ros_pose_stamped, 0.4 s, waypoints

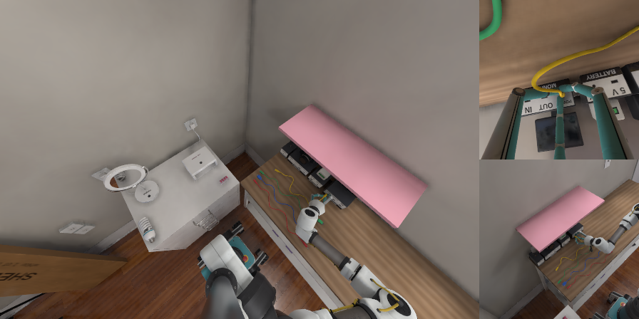R 683 -103 793, 84 -5 -54, 42 70 58, 6, tips 0 -2 194, 7 1 196, -15 11 201. Base. Camera 129 40 1759, 30 36 -88, 76 -65 -1
pose: {position: {x: 0.6830, y: -0.1028, z: 0.7931}, orientation: {x: 0.351, y: 0.806, z: 0.162, w: 0.450}}
gripper: {position: 0.0057}
thumb: {thumb_x: 0.0000, thumb_y: -0.0021, thumb_z: 0.1945}
index: {index_x: 0.0072, index_y: 0.0009, index_z: 0.1958}
middle: {middle_x: -0.0147, middle_y: 0.0110, middle_z: 0.2010}
base: {forward: 0.0000, left: 0.0000, turn_left: 0.000}

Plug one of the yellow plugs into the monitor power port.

pose: {position: {x: 0.6843, y: -0.1002, z: 0.7964}, orientation: {x: 0.349, y: 0.805, z: 0.164, w: 0.451}}
gripper: {position: 0.0000}
thumb: {thumb_x: 0.0000, thumb_y: -0.0042, thumb_z: 0.1956}
index: {index_x: 0.0072, index_y: 0.0038, index_z: 0.1978}
middle: {middle_x: -0.0092, middle_y: 0.0014, middle_z: 0.1959}
base: {forward: 0.0000, left: -0.0001, turn_left: 0.000}
